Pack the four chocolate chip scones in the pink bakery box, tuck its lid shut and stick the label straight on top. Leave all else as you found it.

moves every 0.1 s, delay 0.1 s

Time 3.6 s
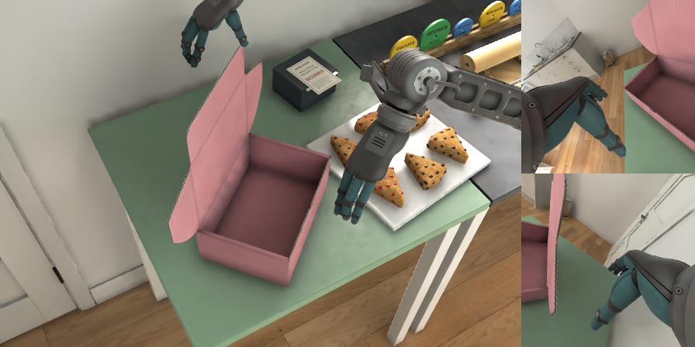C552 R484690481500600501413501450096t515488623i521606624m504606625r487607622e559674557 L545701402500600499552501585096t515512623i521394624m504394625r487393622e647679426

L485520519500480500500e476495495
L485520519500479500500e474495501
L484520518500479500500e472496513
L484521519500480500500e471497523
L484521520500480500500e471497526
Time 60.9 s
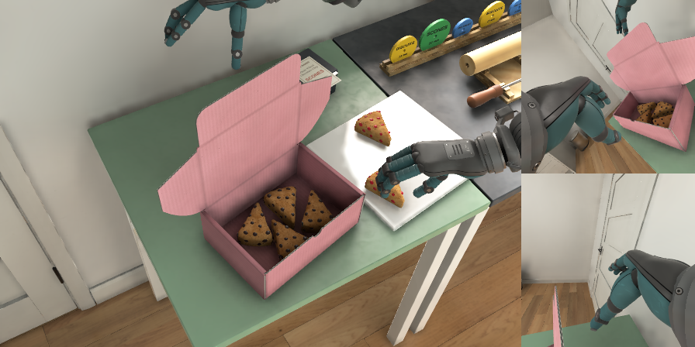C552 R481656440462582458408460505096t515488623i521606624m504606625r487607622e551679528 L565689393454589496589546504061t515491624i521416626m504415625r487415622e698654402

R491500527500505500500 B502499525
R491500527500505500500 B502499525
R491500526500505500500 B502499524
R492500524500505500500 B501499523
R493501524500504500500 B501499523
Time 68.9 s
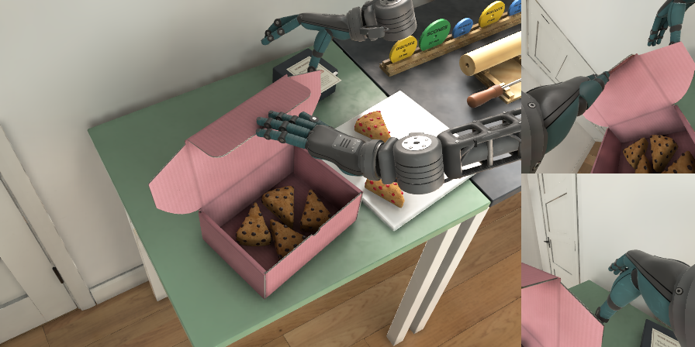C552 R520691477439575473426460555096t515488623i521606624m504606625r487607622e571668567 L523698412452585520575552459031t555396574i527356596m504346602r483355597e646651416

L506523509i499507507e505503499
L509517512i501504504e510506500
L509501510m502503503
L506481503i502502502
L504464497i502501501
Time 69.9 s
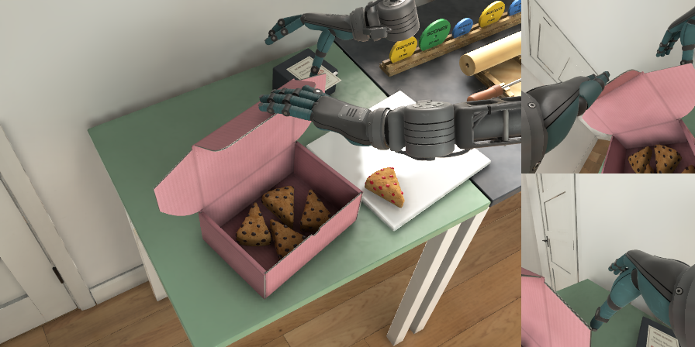C552 R520691477440575474426460555096t515488623i521606624m504606625r487607622e571668567 L522681417452586515578550463028t555396574i528359599m505348603r483355597e652641406

L470520524500491501500i499498498
L481530513500494501500e482508516
L493533505
L498527502t503501500
L500523501
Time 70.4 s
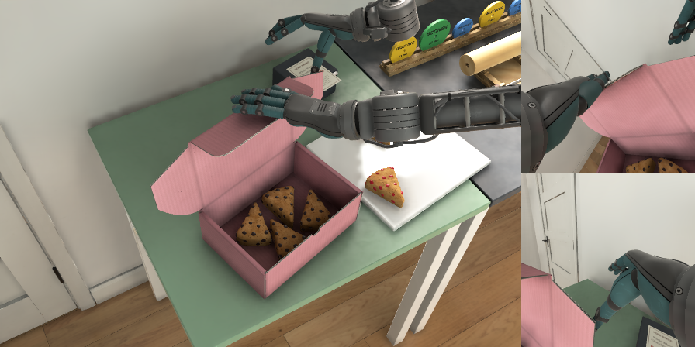C552 R520691477440575474426460555096t515488623i521606624m504606625r487607622e571668567 L513693424450586511581551470030t556396574i527357597m504346602r483355597e644645413

L500519500499500500500
L500512500
Lt501500501
L501503500t500501502
Lt499501502i500501501
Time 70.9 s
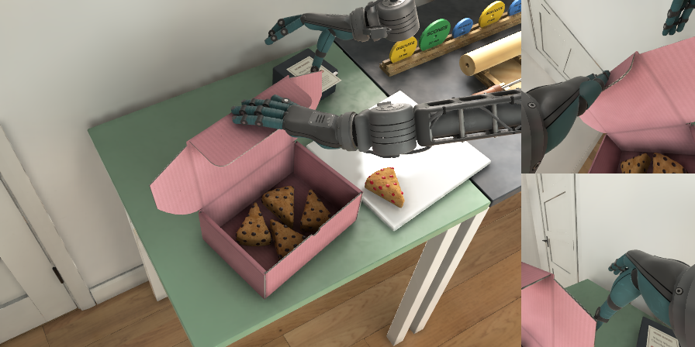C552 R520691477440575474426460555096t515488623i521606624m504606625r487607622e571668567 L513697424449585511580552470030t557396573i526356596m504346602r483355597e643649416

Lt497500503i500501502
L501496499
L501483498499499499500t497500503
L498471500e501472479
L493465504499498500500t500501501i500500499e495465479
L488477510t500500501e489474491
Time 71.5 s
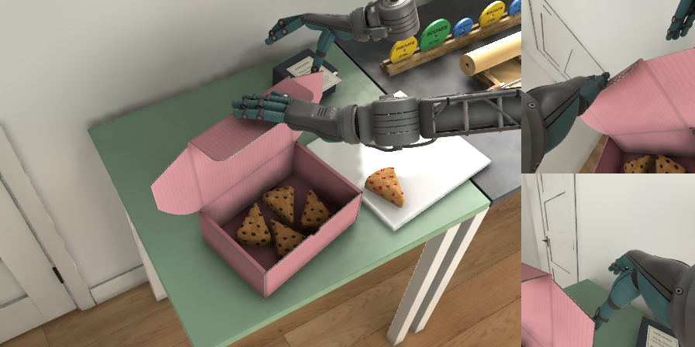C552 R520691477440575474426460555096t515488623i521606624m504606625r487607622e571668567 L513690424450586510581551471030t554396576i526357598m504346602r483355597e643640409

L485497515t501500500e484493506
L487516514e486511517
L492526508t501500499e491522521
L500528500e498523518
L506524496t501500499
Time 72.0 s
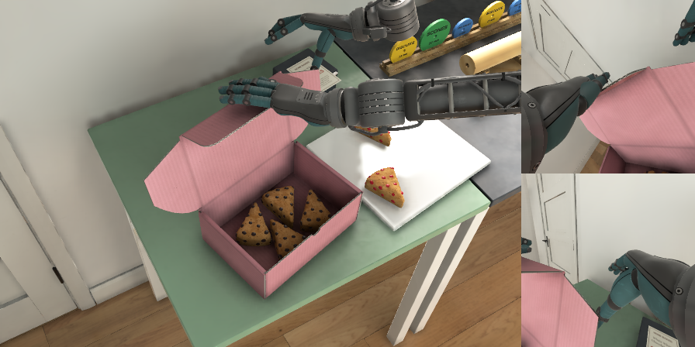C552 R520691478440575474426460555096t515489623i521606624m504606625r487607622e571668567 L508692429449586509581551471030t554396575i527357597m504346602r483355597e638644416

L509516492
L511509488t501500499
L511507489
hold
L503505498t501501503
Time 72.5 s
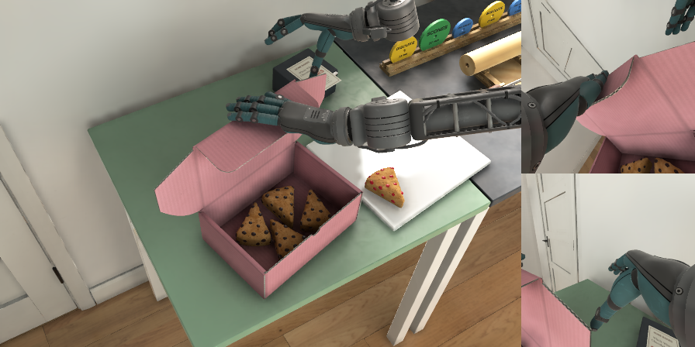C552 R520691477440575474426460555096t515488623i521606624m504606625r487607622e571668567 L512697425449585510581552472028t554394571i527357597m504346602r483355597e642648416

hold
Lt502502503
Lt502503504
L501505499
L501507499499500499500t503504505
L501510499
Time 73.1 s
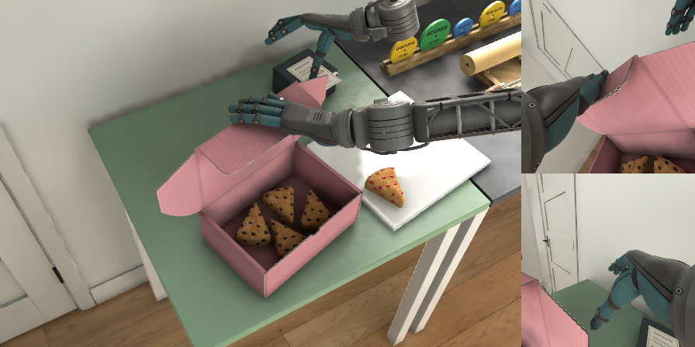C552 R520691477440575474426460555096t515488623i521606624m504606625r487607622e571668567 L512697425449585510581552472028t555394572i527357597m504346602r483355597e642648416

L501512499
L502513499
Lt502506508
L502511499
Lt502507510
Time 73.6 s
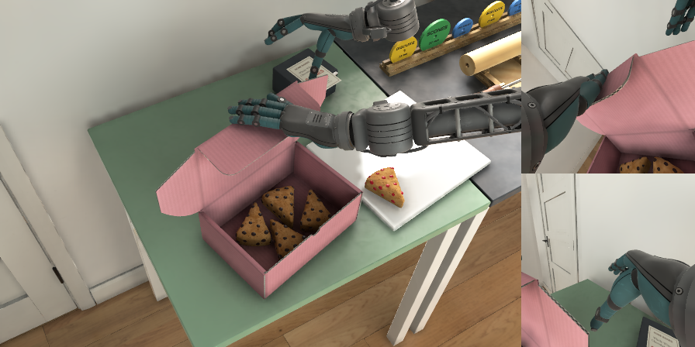C552 R520691477440575474426460555096t515488623i521606624m504606625r487607622e571668567 L512697425448585511580553473027t556394570i527357597m504346602r483355597e642649417

Lt501506510
Lt501505509
R503501500498503499500 L503513499
R507502498496508498500 Lt500507511
R511503494494511498500 L502514498t501507511
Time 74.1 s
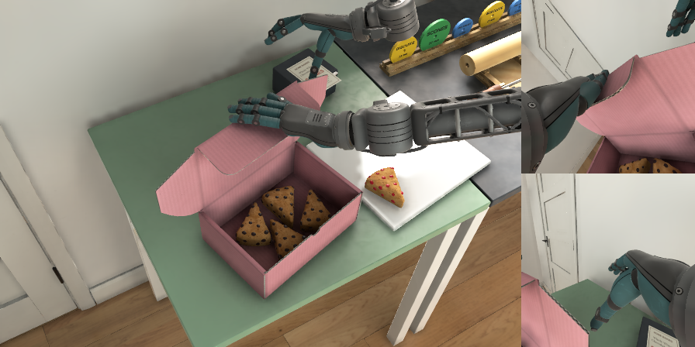C552 R521691477439575474427461557096t515488623i521606624m504606625r487607622e573669565 L511697425448585512580553473028t555394571i527357597m504346602r483355597e642650417

R513503491493512498500 Lt501509512
R515502487494510498500 L502515498t502508511
R517501481 Lt502508511
R517501476499502499500 Lt501508511
R513500472e503512470
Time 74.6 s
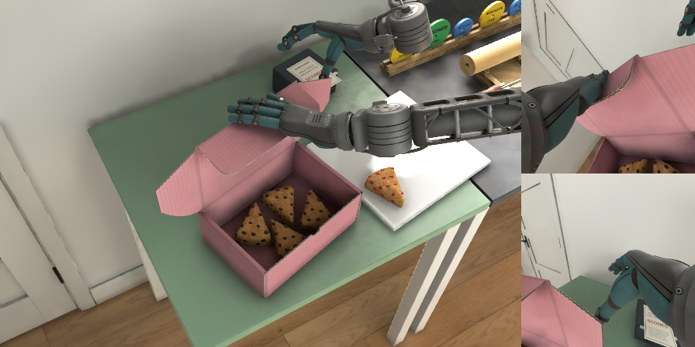C552 R527692471438575477436469570096t514490623i521606624m504606625r487607622e581675552 L511697425448584513580554473028t556395572i527357597m504346602r483355597e642650418

R508500470
R504500468t502496499
R500500469t503495499
R495500472t503494498e492508470
R490500475t503494498e485507473
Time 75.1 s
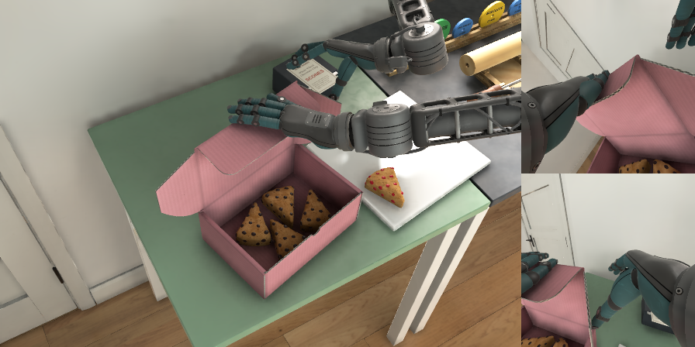C552 R529692456438575477436469571096t514490624i521606624m504606625r487607622e581680536 L511697425448584513580554474029t556395572i527357597m504346602r483355597e642650418

R487500477 L503515499
R493500489t503496499 Lt500508511
R503500511
R508501533501499499500t503499500 Lt500508511
R504501545503498497500 Lt498507512
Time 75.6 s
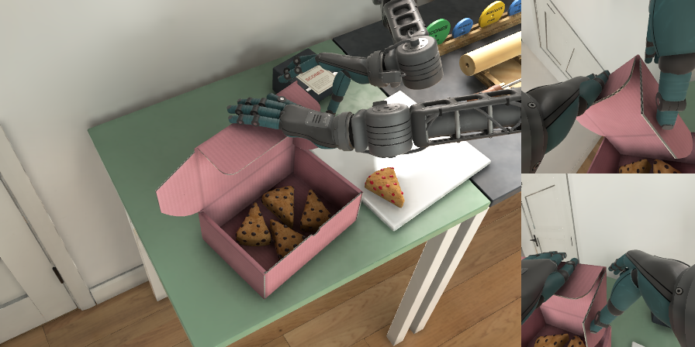C552 R527692452438575477436469570096t515483621i521606624m504606625r487607622e579681536 L511697425448584513580554474029t556396572i527357597m504346602r483355597e642650418

R492501543505495494500t502503501e491488546
R477500534508492491500t501503501e476490538 Lt497507512
R468500520510490489500t499503501e470494523 Lt498508511
R467500505511489488500t498502501e474499505 Lt499508511
R470501495512489487500e478503492 Lt497507511
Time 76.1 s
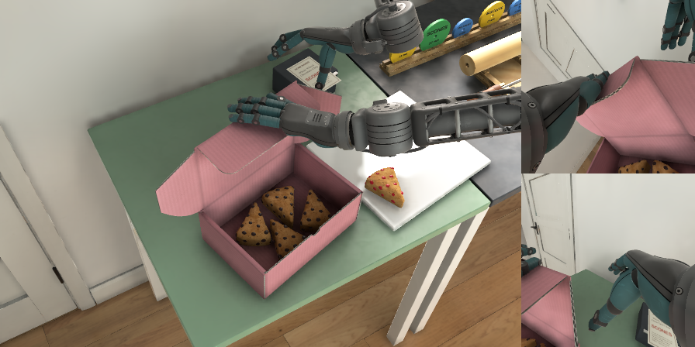C552 R518692468452585480424471558096t517487623i521606624m504606625r487607622e569677551 L511697425448584513580554474029t555396573i527357597m504346602r483355597e642650418

R471501491512489487500 Lt497507512
R470502489511489487500t499500500
R470502489511489487500 Lt495507512
R471502487510489488500e482506476
R471501485508488488500
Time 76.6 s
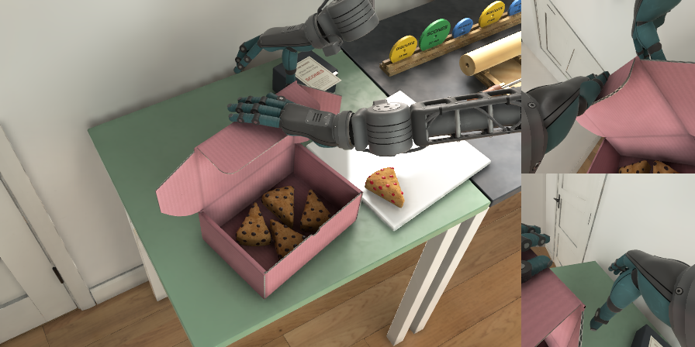C552 R504694463475596491409480537096t515488623i521606624m504606625r487607622e559679542 L511696425447584513580554473029t555396574i527357597m504346602r483355597e642650418

R474501482503486488500 Lt495506511
R476499480497485489500 Lt494506511
R480499478492485490500
R482499477490486490500
R482499476489486490500 Lt494505511
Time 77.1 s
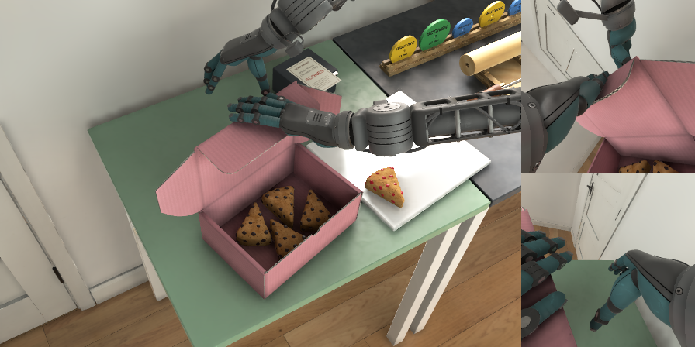C552 R493694453497599486401499513096t515487623i521606624m504606625r487607622e551680534 L511697425447584513580554473029t554395574i527357597m504346602r483355597e642650418

R482498477489486491500 Lt493505510
R482498477489486491500e483497491 Lt494506511
R482499476489486491500e481496490
R481499476489486490500
R481499476489486490500 L502515496
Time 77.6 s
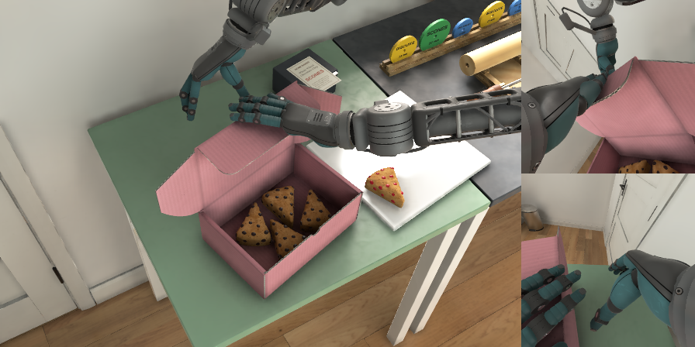C552 R484693440519594470402516487096t515487623i521606624m504606625r487607622e543678529 L511697426447584513579554473028t553395574i527357597m504346602r483355597e643650418

R481499476490486491500
R482499475490486491500
R482499475489486491500 Lt494506511
R482499476489486490500 L502516497
R481500476489486490500
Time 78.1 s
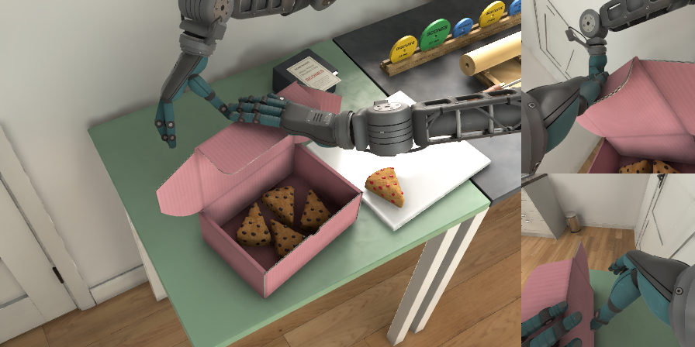C552 R475692427542582462412527460096t515487623i521606624m504606625r487607622e532674519 L511696425447584513580554473029t553395574i527357597m504346602r483355597e642650418

R481500475490486491500
R482500475490486491500
R484500475490485491500
R488500477492484492500
R497501479496483496500
